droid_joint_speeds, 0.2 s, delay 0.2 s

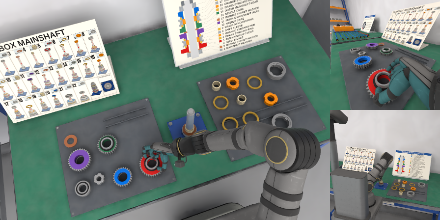R joints 37 48 40 122 72 26 -93, 409 182 19, -34 59 -73, 86 50 0, 33, tips 13 8 92, 13 71 93, 5 37 62. Torso joints 508. Base. Camera 151 165 983, 41 -9 -91, -31 -95 -5

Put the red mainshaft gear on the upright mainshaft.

[0.00, 0.00, 0.00, 0.00, 0.00, 0.00, 0.00, 0.70, 0.003, 0.012, 0.004, 0.002, -0.012, 0.003, 0.000, 0.000, 0.000, 0.000, 0.000, 0.000, 0.00]
